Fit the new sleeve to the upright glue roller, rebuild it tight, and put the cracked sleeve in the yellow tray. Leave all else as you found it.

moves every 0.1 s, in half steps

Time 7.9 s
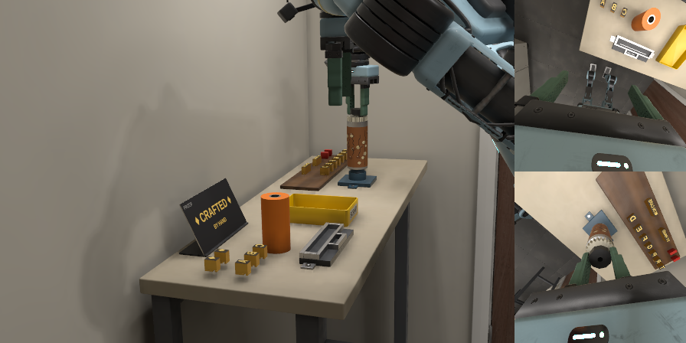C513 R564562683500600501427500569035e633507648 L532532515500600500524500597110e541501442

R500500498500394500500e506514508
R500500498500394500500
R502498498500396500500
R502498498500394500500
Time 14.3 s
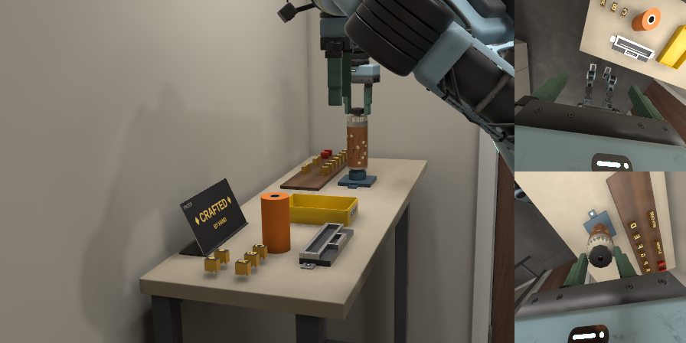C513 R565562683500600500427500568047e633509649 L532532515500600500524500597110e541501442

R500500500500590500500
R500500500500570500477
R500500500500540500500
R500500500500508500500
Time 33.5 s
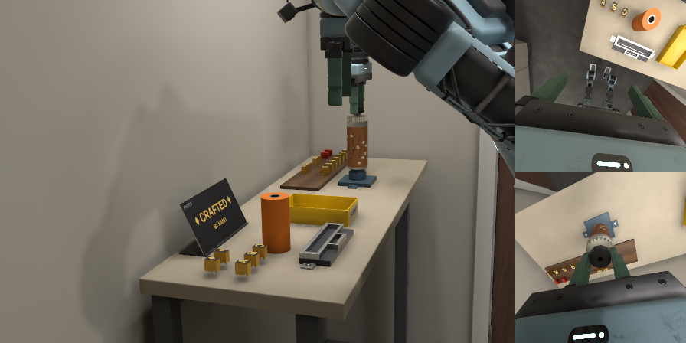C513 R564561683500600500462500408035e634516653 L532532515500600500524500597110e541501442

R500500502502388500500
R500500502500390500500
R500498502500390500500
R500498502502388500500
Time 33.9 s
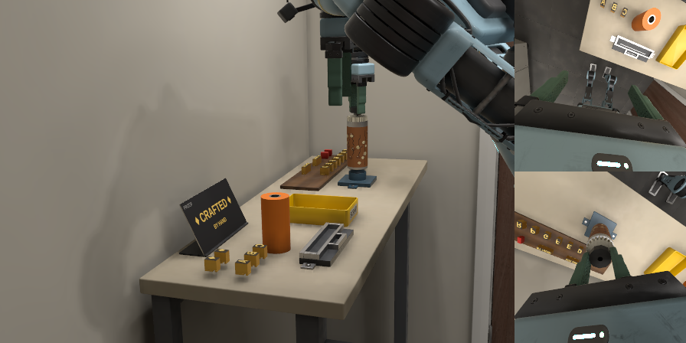C513 R564561683500600500542500409035e634518653 L532532515500600500524500597110e541501442

R500498502500388500500
R500498502500390500500
R500496502500388502500
R500496502500388500500
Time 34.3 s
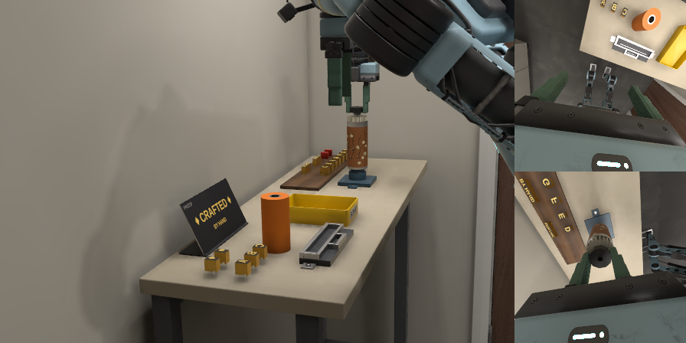C513 R564561683500600500595500469035e634520654 L532532515500600500524500597110e541501442

R500496502500388500500
R500496502500388500500
R500494502500394500500
R500494502500414500500
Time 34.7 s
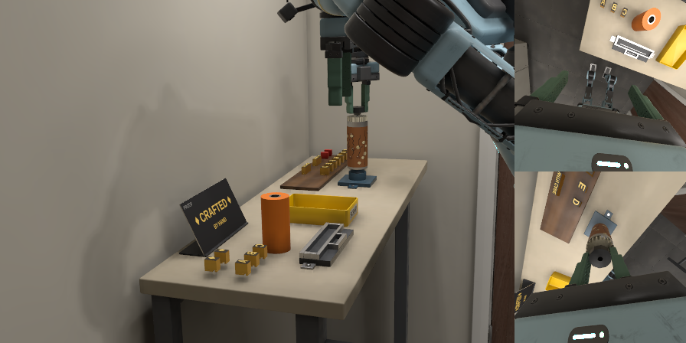C513 R564561683500600500589500546035e634521655 L532532515500600500524500597110e541501442

R500494502500440500500
R500494502500468500500
hold
hold
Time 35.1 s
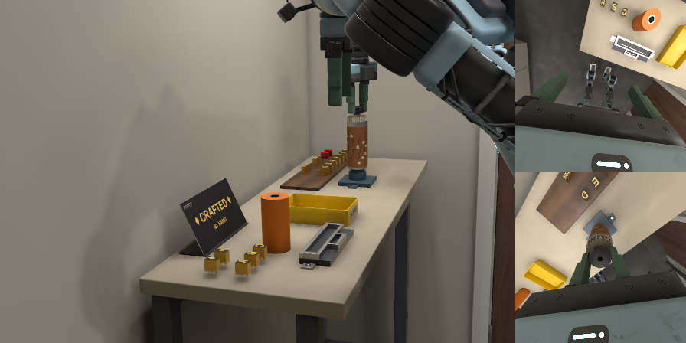C513 R564561683500600500578500563035e634522655 L532532515500600500524500597110e541501442

R500500500
hold
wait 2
R500498502500514500512
R500496502500530500500
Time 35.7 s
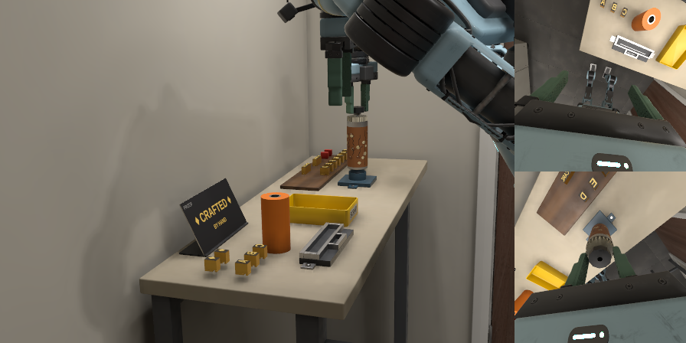C513 R564560683500600500582500557047e634522655 L532532515500600500524500597110e541501442

R500496500500554500500
R500500500500574500500
R500502500500584500500
R500502500500586500500
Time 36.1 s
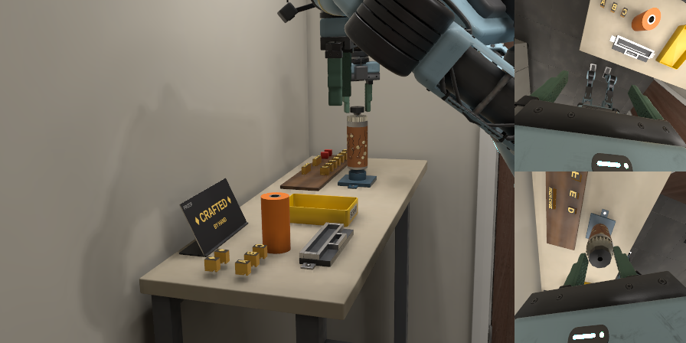C513 R564560683500600500600500507047e634521654 L532532515500600500524500597110e541501442

R500500500500588500500
R500500500500586500500
R500502500500574502500
R500502500500558500477
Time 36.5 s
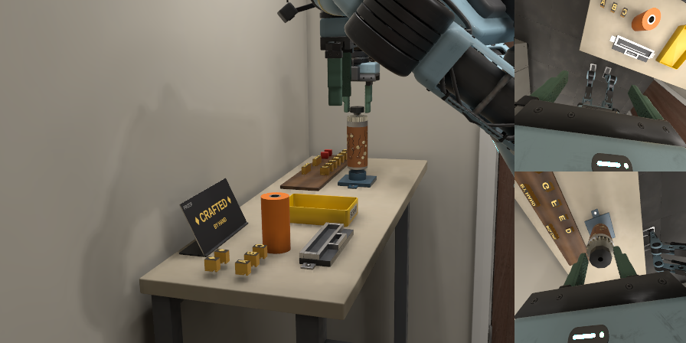C513 R564560683500600500589501455047e634520654 L532532515500600500524500597110e541501442

R500500500500532500500
R498500500500506500500
R498500500500472500500
R498500500500442500500
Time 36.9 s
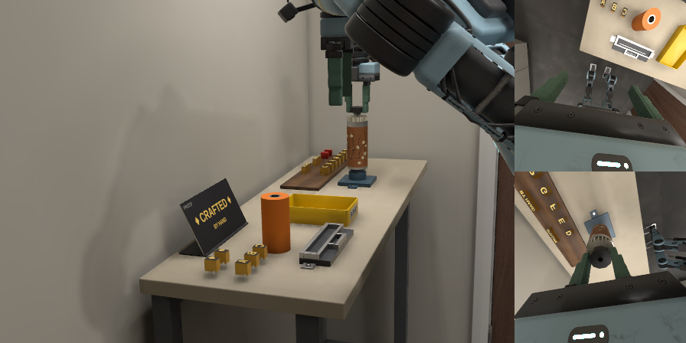C513 R564560683500600500589500455035e634519654 L532532515500600500524500597110e541501442

R500498500500418500500
R500498500500406500500
R500498500500402500500
R500498500500402500500
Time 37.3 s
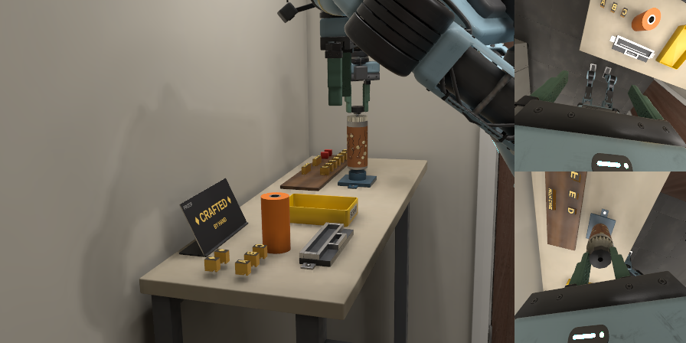C513 R564560683500600500598500522035e634520654 L532532515500600500524500597110e541501442

R500498500500400500500
R500498500500404500500
R500498500500424500500
R500500500500446500500
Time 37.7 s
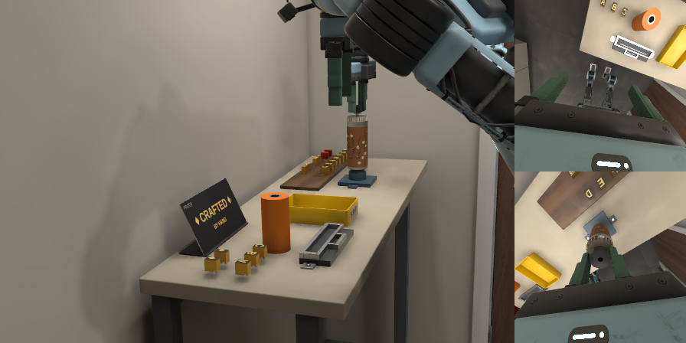C513 R564560683500600500567500575035e634521655 L532532515500600500524500597110e541501442

R500500500500472500500
hold
hold
R500480500500500500500
